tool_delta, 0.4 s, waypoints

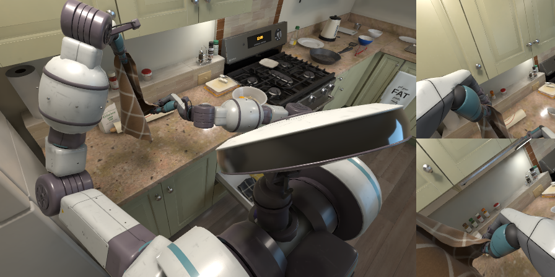R -212 593 764, -93 36 -4, -5 -2 100, 0, tips 20 52 153, 30 63 155, 5 61 154. L -273 334 714, 8 91 41, 44 33 -83, 0, tips 21 -48 154, 31 -62 155, 9 -60 154. Base. Camera 1796, 3 71 71, 100 -4 0

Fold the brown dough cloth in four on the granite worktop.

R493520466512486495500t506536482i498474487m502489494 L488508514497503497500t505463483i497524488m498511494 B500500500
